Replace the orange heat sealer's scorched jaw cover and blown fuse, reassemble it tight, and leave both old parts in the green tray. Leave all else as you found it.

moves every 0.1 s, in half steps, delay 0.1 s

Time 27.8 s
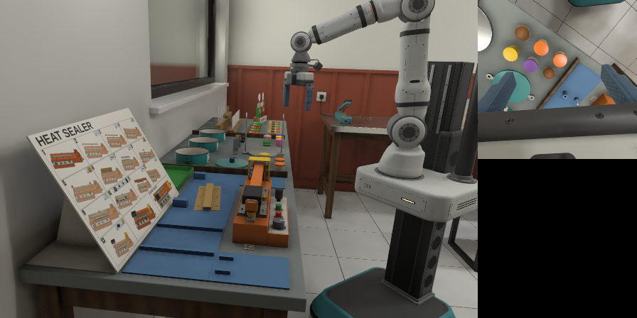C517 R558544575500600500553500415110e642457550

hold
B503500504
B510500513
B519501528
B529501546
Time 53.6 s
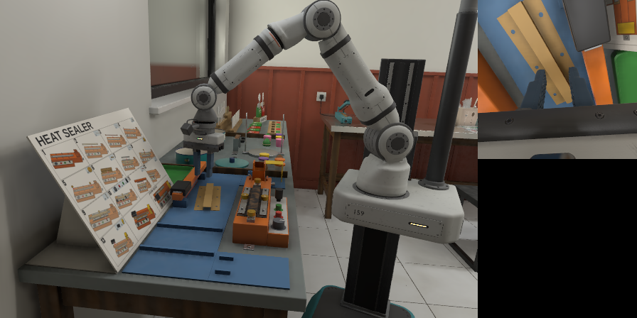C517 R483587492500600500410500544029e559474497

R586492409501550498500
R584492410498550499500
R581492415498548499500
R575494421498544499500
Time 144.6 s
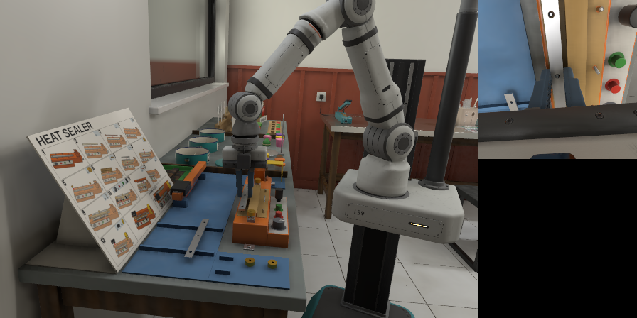C517 R509590463510599499599490489016e569470485

R500504500495500468500
R500502500497500480500
hold
hold
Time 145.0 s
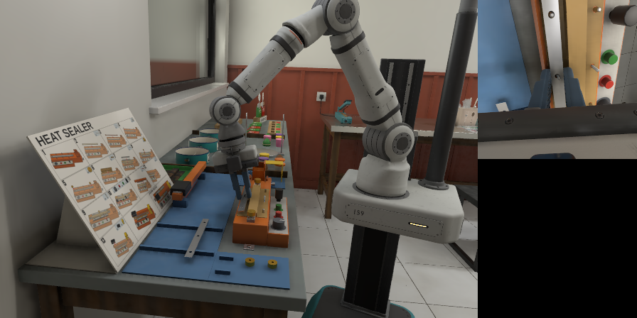C517 R509591463525597497596474489016e562474485

R500500500500500500510
R500500500501500498507
hold
R501498498500500500500
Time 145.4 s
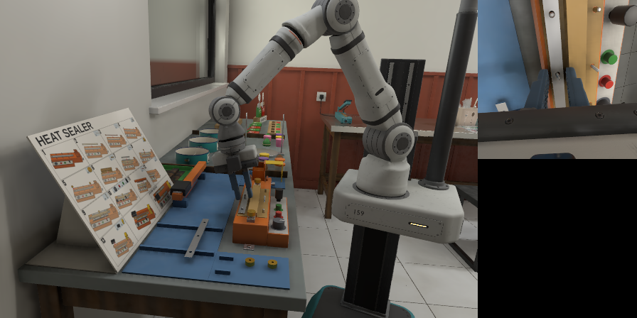C517 R509591463526597497596474489023e562474485

R500500500
hold
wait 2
R500480500
R499464497500500500508
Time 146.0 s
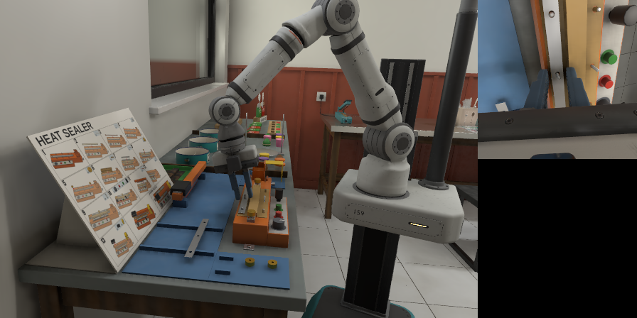C517 R509590463526597497596474489023e563473485

R491466488500500504500
R479486476501500507500
R459506456501500510500
R443520438501500514500
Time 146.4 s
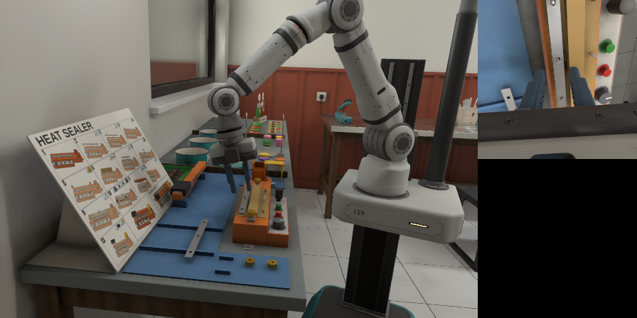C517 R504586458521598497597479489031e563473483

R432530425502500517500
R428532420503500520500
R428532420502500522500
R434528426500500521500
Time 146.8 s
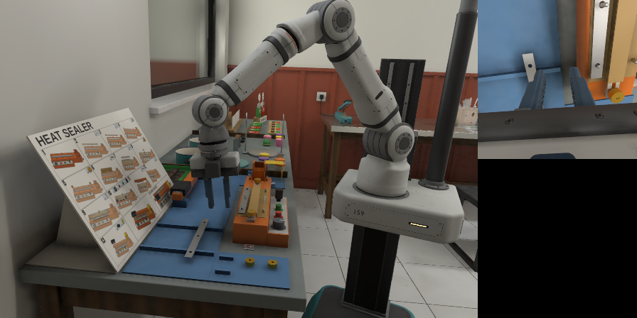C517 R490592442508600499599492489031e556482474

R449522444500500516500
R464514461501500510500
R483506481
R494502494
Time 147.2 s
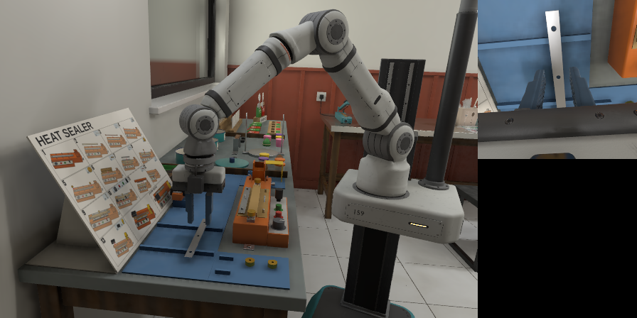C517 R482596433501600500599499489031e552487468

R499500502499500502500
hold
hold
R502516488
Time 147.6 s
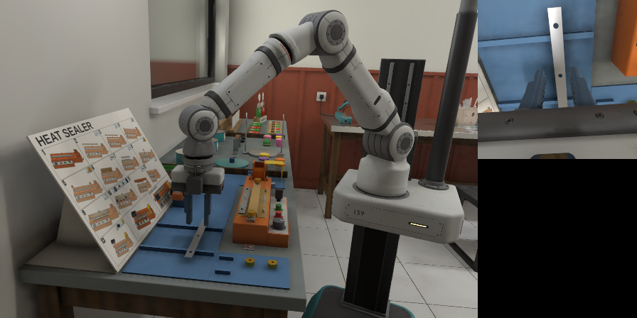C517 R481596433500600500599500489031e552487468

R504530477
R503534479
R500524491
R501514498
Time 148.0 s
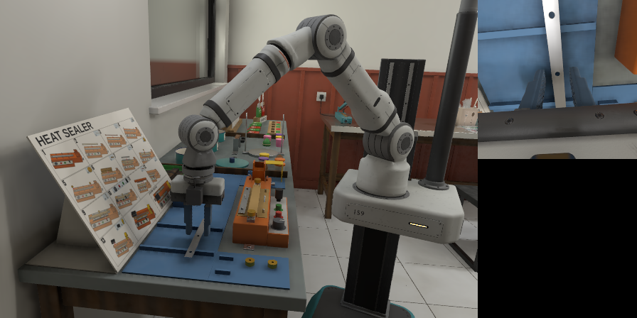C517 R482602430500600500599500489031e550490465

hold
R500500500
R499498502500500500470
hold
hold
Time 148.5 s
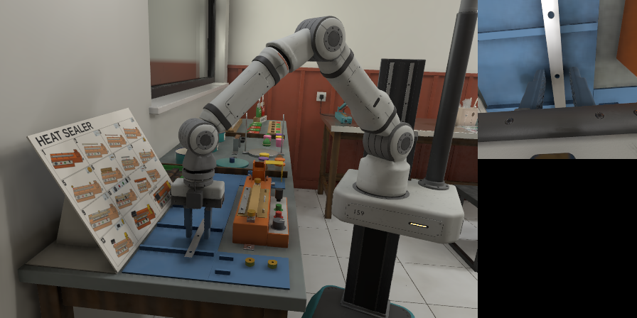C517 R482602430500600500599500489029e550491465

hold
hold
hold
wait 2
R503478502
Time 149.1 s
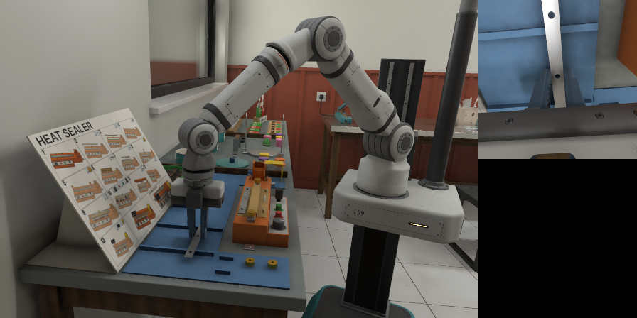C517 R482602430500600500599500489016e550491465

R510456506
R530448524
R555456545
R575458563
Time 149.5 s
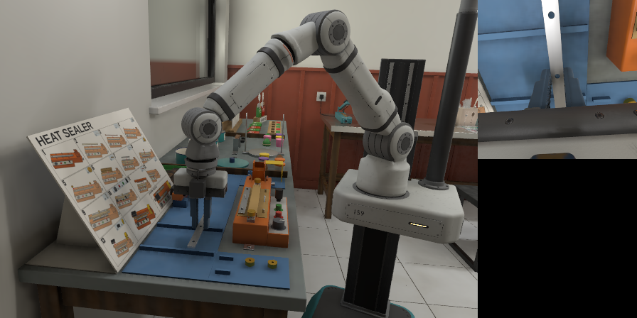C517 R486595433500600500599500489016e557482470

R585454569
R576462561
R560474548
R545486537
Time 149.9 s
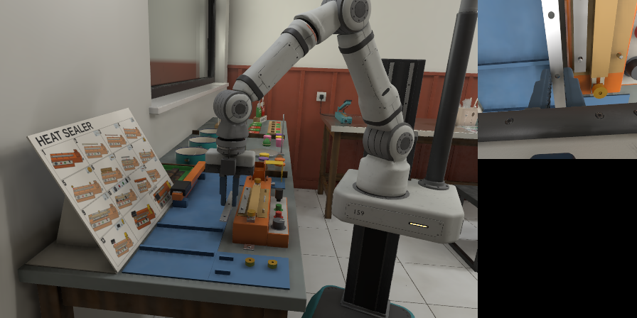C517 R502586445499600500599501489016e570471479

R542490535
R556494548
R572500559
R568508555
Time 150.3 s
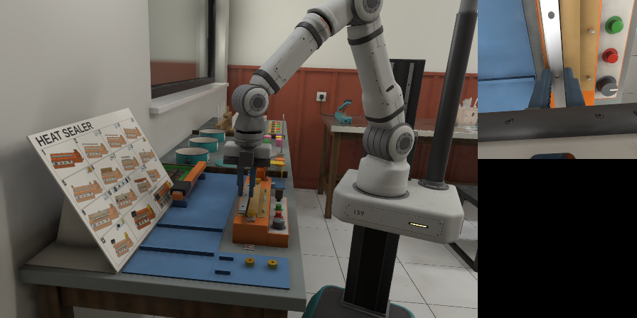C517 R513585454500600500599500489016e579465485

R549514539
R524512518
R508504507
R502500501
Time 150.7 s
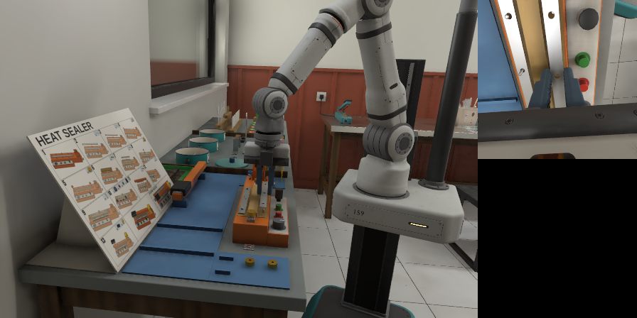C517 R522587461500600500599500489016e583463487

hold
R500502500
R500510500
R499516502500502504500
R499514502502502517500
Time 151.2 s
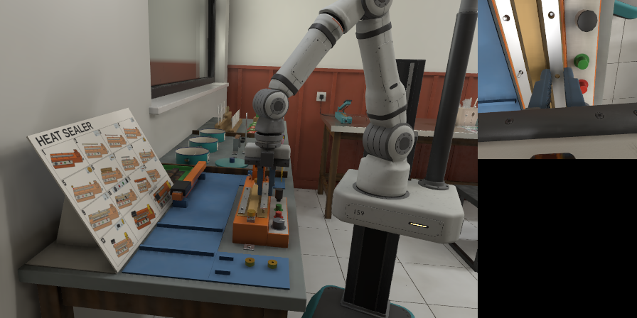C517 R522589461500600500599500489016e582463487

R499508502502500529500
R502504501504500534500
R501504498503500532500
R501502498503500520500
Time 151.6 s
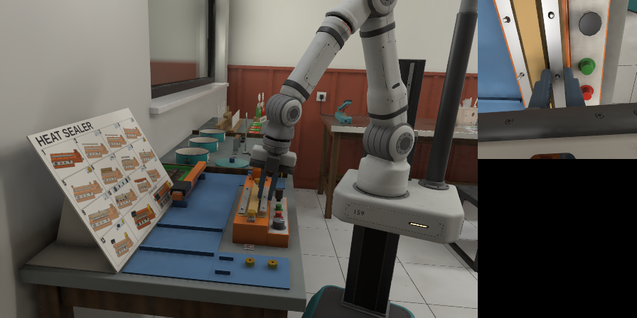C517 R522591461480598503597520488016e588462487

hold
hold
hold
R500500500500500500510
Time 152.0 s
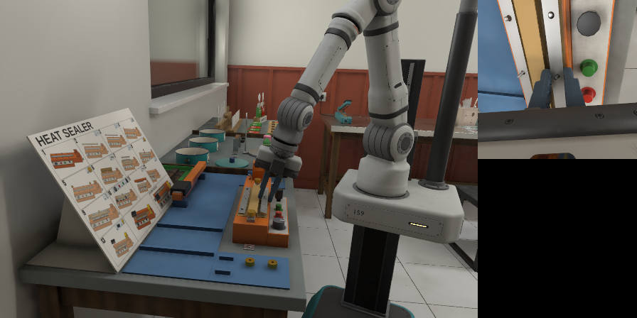C517 R522591461474597503596526488016e588461487

R500500500500500500507
hold
hold
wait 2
R500478500500498500500
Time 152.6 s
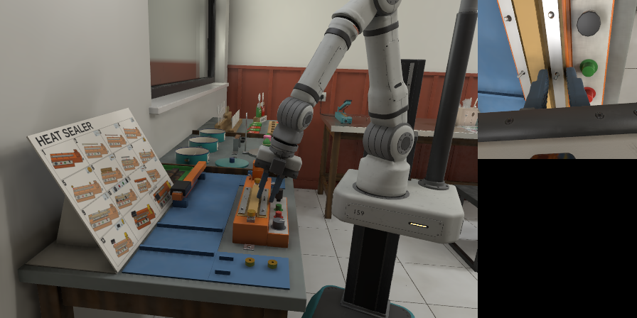C517 R522591461474597503596526488023e588461487

R502460497500496500508
R507464479502488497500
R513484457506478494500
R519504426509462489500
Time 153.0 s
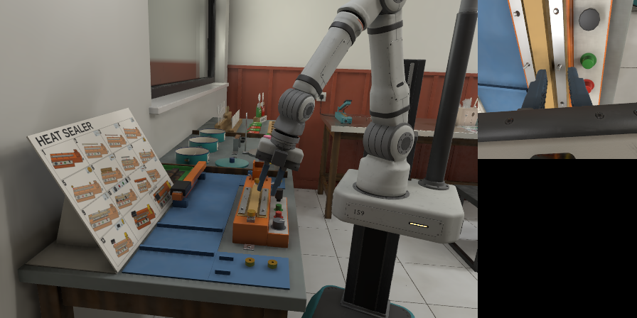C517 R523585458475597503597525494031e592460488

R523514403510448487500
R512520385509438484500
R493520379510432483500
R469524381507430483500
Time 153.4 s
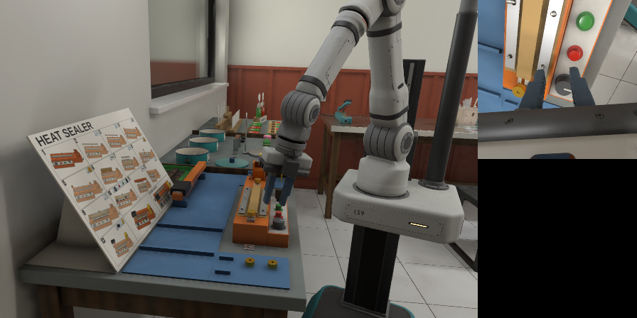C517 R526588438484599502593514533031e585465476

R451528387504432484500
R444536397502438485500
R447540408501446487500
R459536431499458490500
